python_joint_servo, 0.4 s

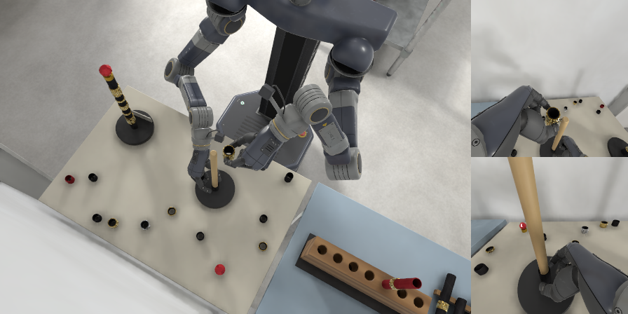R joints 34 40 -69 102 25 -63 72, 535 3 46, 11 63 -77, 98 -17 0, 20, tips 15 22 125, 15 72 126, 7 43 71, -10 39 62, -21 38 56. L joints 22 89 -31 92 60 -102 74, 528 56 387, 11 -64 -76, -99 -17 0, 14, tips 15 -27 124, 15 -67 125, 7 -45 63, -10 -43 56, -22 -42 51. Torso joints 422. Base. Camera 819 193 1202, -33 -14 -93, -49 87 4
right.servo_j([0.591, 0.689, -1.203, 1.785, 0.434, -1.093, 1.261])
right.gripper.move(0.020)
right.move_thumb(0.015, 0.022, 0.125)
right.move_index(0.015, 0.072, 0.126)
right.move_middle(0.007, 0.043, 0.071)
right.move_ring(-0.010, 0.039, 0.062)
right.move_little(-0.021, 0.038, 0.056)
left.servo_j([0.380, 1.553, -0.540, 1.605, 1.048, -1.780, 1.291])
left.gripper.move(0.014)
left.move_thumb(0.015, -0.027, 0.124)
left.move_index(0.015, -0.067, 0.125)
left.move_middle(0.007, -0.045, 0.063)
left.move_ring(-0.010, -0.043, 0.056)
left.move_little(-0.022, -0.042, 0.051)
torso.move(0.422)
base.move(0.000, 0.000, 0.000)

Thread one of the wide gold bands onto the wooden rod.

right.servo_j([0.665, 0.677, -1.205, 1.824, 0.478, -1.107, 1.203])
right.gripper.move(0.026)
right.move_thumb(0.015, 0.018, 0.125)
right.move_index(0.015, 0.076, 0.126)
right.move_middle(0.007, 0.044, 0.073)
right.move_ring(-0.010, 0.039, 0.066)
right.move_little(-0.020, 0.038, 0.058)
left.gripper.move(0.000)
left.move_thumb(0.016, -0.037, 0.122)
left.move_index(0.016, -0.057, 0.123)
left.move_little(-0.022, -0.042, 0.050)
